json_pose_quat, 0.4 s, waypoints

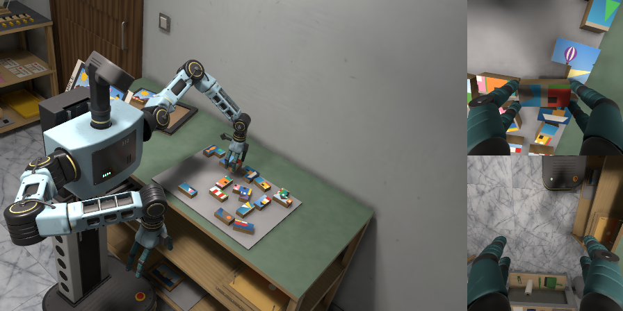R 461 -191 290, 0 0 -100, 0 100 0, 112, tips 19 -66 131, 19 66 131, -19 66 131, -19 -66 131. L 257 597 77, 1 0 -100, -11 99 0, 74, tips 19 44 131, 19 -46 131, -19 -46 131, -19 44 131. Base. Camera 1007 -818 1301, -38 71 -59, 81 56 15
{"right": {"position": [0.461, -0.191, 0.290], "rotation": [0.002, 0.000, -1.000, 0.000], "gripper": 0.112, "thumb": [0.019, -0.066, 0.131], "index": [0.019, 0.066, 0.131], "middle": [-0.019, 0.066, 0.131], "ring": [-0.019, -0.066, 0.131]}, "left": {"position": [0.257, 0.597, 0.077], "rotation": [0.004, -0.056, 0.998, 0.001], "gripper": 0.074, "thumb": [0.019, 0.044, 0.131], "index": [0.019, -0.046, 0.131], "middle": [-0.019, -0.046, 0.131], "ring": [-0.019, 0.044, 0.131]}, "base": [0.000, 0.000, 0.000]}

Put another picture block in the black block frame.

{"right": {"position": [0.462, -0.191, 0.290], "rotation": [0.001, 0.000, -1.000, 0.001]}, "left": {"position": [0.142, 0.635, 0.071], "rotation": [0.001, -0.093, 0.996, -0.001], "gripper": 0.059, "thumb": [0.019, 0.033, 0.131], "index": [0.019, -0.030, 0.131], "middle": [-0.019, -0.030, 0.131], "ring": [-0.019, 0.029, 0.131]}, "base": [-0.001, 0.000, 0.000]}
